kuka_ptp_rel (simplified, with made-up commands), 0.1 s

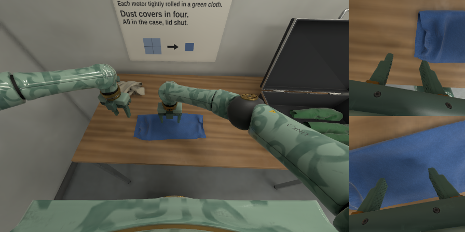R joints 70 -5 -95 47 98 -85 -100, 505 23 46, 0 1 -100, 0 -100 -1, 77. L joints 85 44 -100 93 108 -88 66, 482 240 137, -1 0 -100, -19 -98 0, 50. Torso joints 399. Base. Head 0 54. Camera 119 0 626, 58 0 -81, 0 -100 0

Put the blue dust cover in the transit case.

R: PTP_REL {A1 -0.97, A2 -1.06, A3 -0.02, A4 -2.49, A5 -0.81, A6 1.16, A7 -1.49}
